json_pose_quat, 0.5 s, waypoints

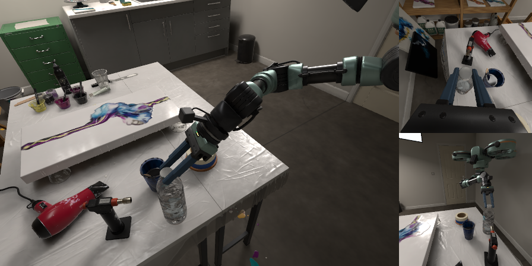R 590 298 954, 64 37 -67, 50 -87 0, 31. Camera 430 580 1349, 19 -73 -66, -97 -22 -4
{"arm": {"position": [0.590, 0.298, 0.954], "rotation": [0.107, -0.882, -0.236, -0.394], "gripper": 0.031}}

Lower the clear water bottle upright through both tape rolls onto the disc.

{"arm": {"position": [0.580, 0.193, 1.006], "rotation": [0.072, -0.898, -0.158, -0.405], "gripper": 0.000}}
